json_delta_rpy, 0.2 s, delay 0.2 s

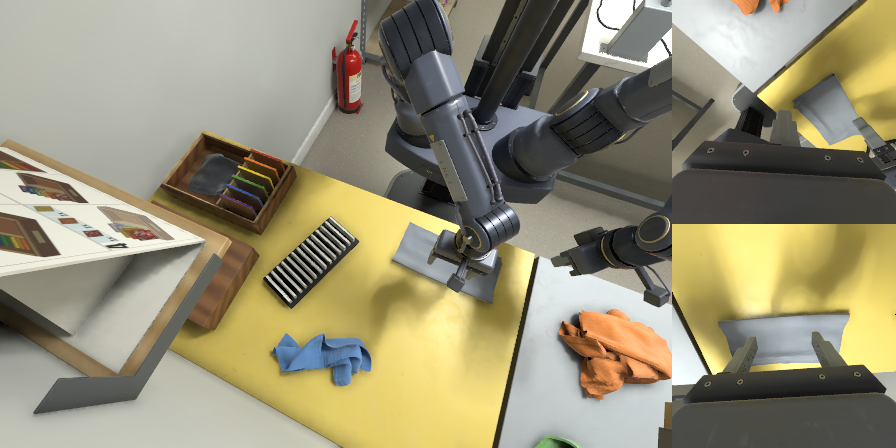R 447 49 92, 0 0 -100, 1 -100 0, 79. L 360 244 143, -10 -18 -98, 71 -70 6, 0. Base. Camera 740 -70 801, -36 -21 -91, -43 90 -4

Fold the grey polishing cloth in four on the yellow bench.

{"right": {"position": {"x": 1.3, "y": 4.2, "z": -23.5}, "rotation": {"roll": 0.0, "pitch": 0.0, "yaw": -0.5}}}
